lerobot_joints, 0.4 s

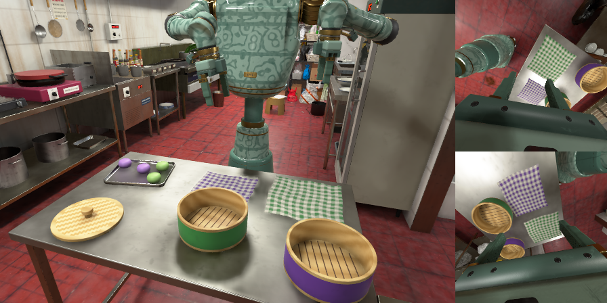R joints 76 9 -77 57 111 -97 -5, 550 -26 346, 0 23 -97, -99 17 4, 110. L joints 58 60 -53 117 126 -130 23, 381 300 399, -1 0 -100, 97 26 -1, 60. Torso joints 547. Base. Camera 1389 233 554, -88 -24 -42, -26 96 1
{"right_j1.pos": 75.9, "right_j2.pos": 8.9, "right_j3.pos": -76.7, "right_j4.pos": 56.8, "right_j5.pos": 110.5, "right_j6.pos": -97.3, "right_j7.pos": -5.1, "right_grip.pos": 100, "left_j1.pos": 57.7, "left_j2.pos": 60.1, "left_j3.pos": -53.4, "left_j4.pos": 117.4, "left_j5.pos": 126.3, "left_j6.pos": -129.9, "left_j7.pos": 23.0, "left_grip.pos": 54, "t1.pos": 547.4, "forward.pos": 0.0, "left.pos": 0.0, "turn_left.pos": 0.0}

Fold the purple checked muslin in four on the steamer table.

{"right_j1.pos": 80.1, "right_j2.pos": 8.5, "right_j3.pos": -79.8, "right_j4.pos": 54.0, "right_j5.pos": 112.6, "right_j6.pos": -108.1, "right_j7.pos": -6.6, "right_grip.pos": 100, "left_j1.pos": 57.7, "left_j2.pos": 60.2, "left_j3.pos": -53.4, "left_j4.pos": 117.4, "left_j5.pos": 126.3, "left_j6.pos": -129.9, "left_j7.pos": 23.0, "left_grip.pos": 54, "t1.pos": 547.4, "forward.pos": -0.1, "left.pos": 0.0, "turn_left.pos": 0.0}
